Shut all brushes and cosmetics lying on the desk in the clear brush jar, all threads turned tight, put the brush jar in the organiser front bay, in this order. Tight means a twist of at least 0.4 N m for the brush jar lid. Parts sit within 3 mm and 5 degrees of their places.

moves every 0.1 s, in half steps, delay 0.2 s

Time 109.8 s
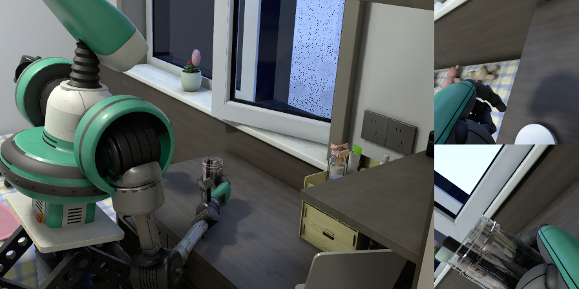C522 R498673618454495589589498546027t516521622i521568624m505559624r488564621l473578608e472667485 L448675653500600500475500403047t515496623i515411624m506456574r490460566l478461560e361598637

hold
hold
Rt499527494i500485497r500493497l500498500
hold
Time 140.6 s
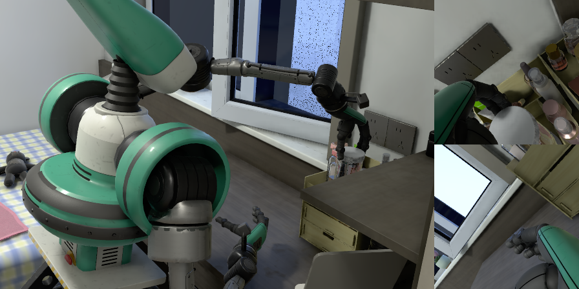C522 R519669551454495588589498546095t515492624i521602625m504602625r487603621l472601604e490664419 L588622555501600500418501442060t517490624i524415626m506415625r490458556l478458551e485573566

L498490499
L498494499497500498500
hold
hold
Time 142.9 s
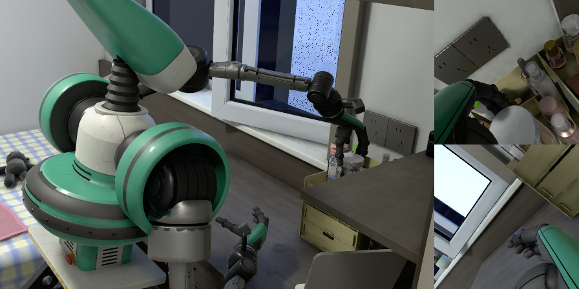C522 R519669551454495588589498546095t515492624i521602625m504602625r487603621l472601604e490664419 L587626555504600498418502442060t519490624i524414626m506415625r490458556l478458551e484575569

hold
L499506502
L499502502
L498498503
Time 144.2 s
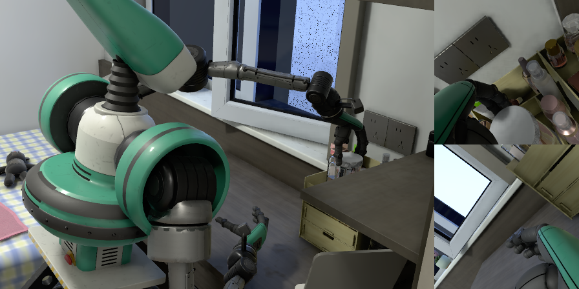C522 R519669551454495588589498546095t515492624i521602625m504602625r487603621l472601604e490664419 L587626555504600498418502443060t518490624i524414626m506415625r490458556l478458551e483575570

L501492498503500502500
L501494498503500502500
hold
hold
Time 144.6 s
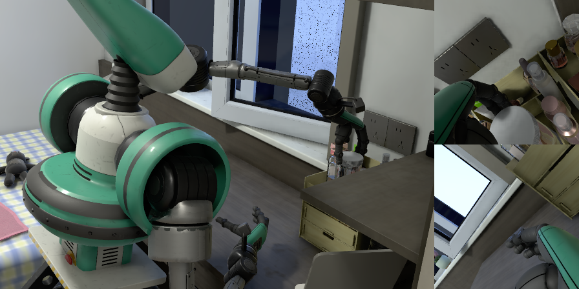C522 R519669551454495588589498546095t515492624i521602625m504602625r487603621l472601604e490664419 L587625555504600499418502442060t518490624i524414626m506415625r490458556l478458551e484574569

hold
L498504499
L498508499
L499508502
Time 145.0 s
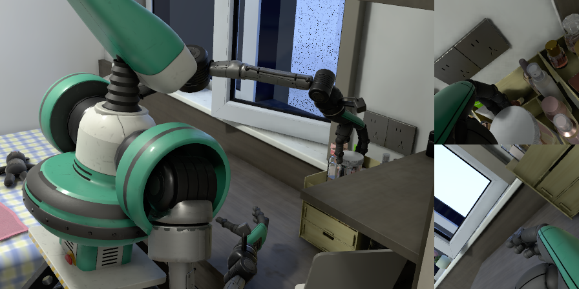C522 R519669551454495588589498546095t515492624i521602625m504602625r487603621l472601604e490664419 L587625555503600500418502443060t518490624i524414626m506415625r490458556l478458551e484574568

L499506502e497496501
hold
hold
hold
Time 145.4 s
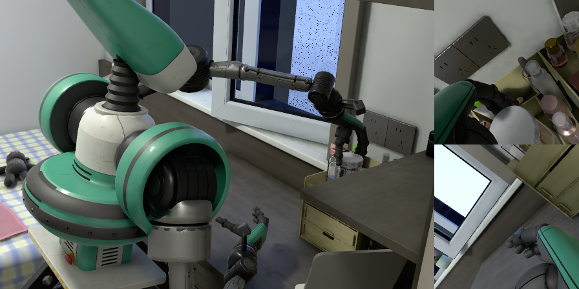C522 R519669551454495588589498546095t515492624i521602625m504602625r487603621l472601604e490664419 L587626555503600500418502442060t518490624i524414626m506415625r490458556l478458551e484574568

Lt501468494i498515499m500516497
L500502500t500489499i499505500m500506499
Lt500501500i500499500m500499500
L498500499t500501500i500499500m500499500
L498494499t500501500i500498500m500498500
L498484499t500501500i500498500m500498500
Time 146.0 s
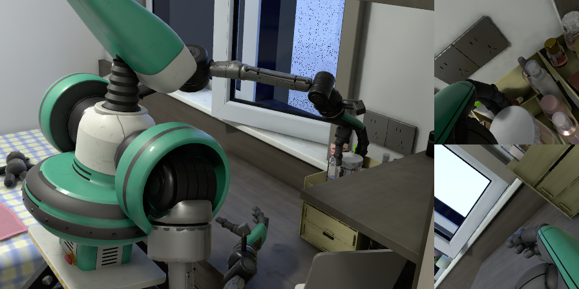C522 R519669551454495588589498546095t515492624i521602625m504602625r487603621l472601604e490664419 L587626555503600500418502442064t518492624i524413626m506413625r490458556l478458551e484574568

L497468498t500505500i500494500m500495500r500501501l500501501
L490454493t498511500i500490500m501490500r500503503
L473448480t498513500i499490500m501487500r500502506l501502505
L454448468t498508500i499492500m501492500l501501504
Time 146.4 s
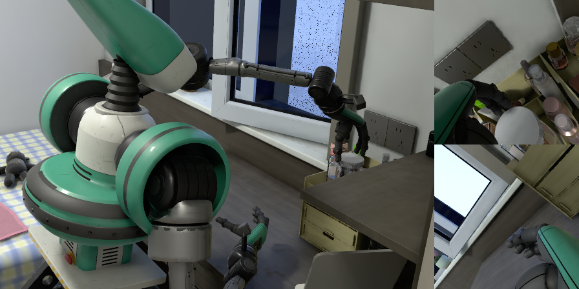C522 R519669551454495588589498546095t515492624i521602625m504602625r487603621l472601604e490664419 L587622555503600500418502442071t518495624i525408626m506410625r490458557l478459551e484573568

L437454457i499498500m500498500e466454519
L427466448i500502500m500502500r500500502l501501503e462454518
L423480446t499499500i500503500r500500502e465462518
L427490448r500500502l500501503e469472515
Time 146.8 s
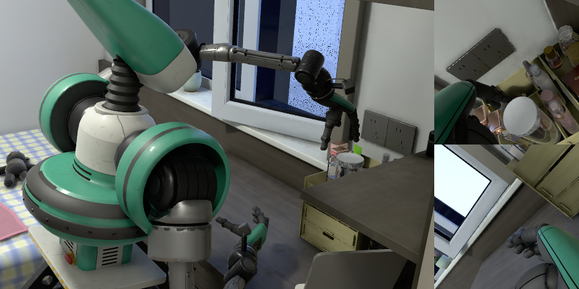C522 R519669551454495588589498546095t515492624i521601625m504602625r487603621l472601604e490664419 L576612547503600500418503442091t516506624i524399626m506400625r490460562l479460556e478565571

L443494459r500500502e476480511
L462498473r500500502
L482498488
L493502496l500499501
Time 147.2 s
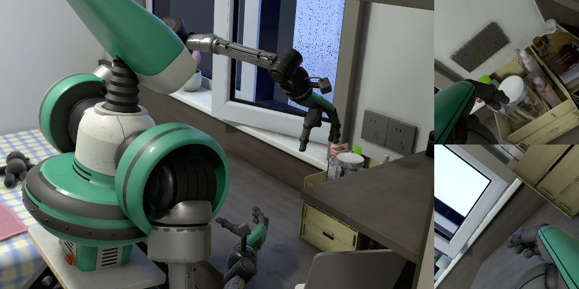C522 R519669551454495588589498546095t515492624i521601625m504602625r487603621l472601604e490664419 L562610537503600500418502442088t515505624i524402626m506401625r490460565l479462559e472558575

hold
hold
hold
hold
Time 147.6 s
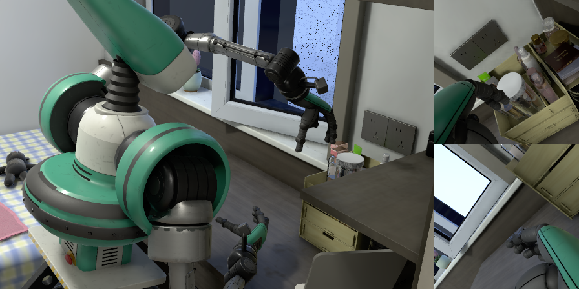C522 R519669551454495588589498546095t515492624i521602625m504602625r487603621l472601604e490664419 L560610537503600499418502442088t515505624i524402626m506401625r490460566l478461560e471558575

hold
hold
hold
hold
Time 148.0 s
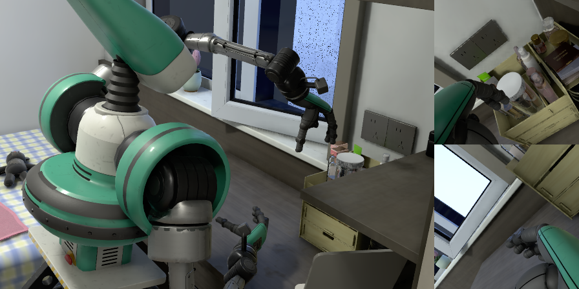C522 R519669551454495588589498546095t515492624i521602625m504602625r487603621l472601604e490664419 L560610537502600499418502442088t515505624i524402626m506401625r490460566l478461560e471558575

done
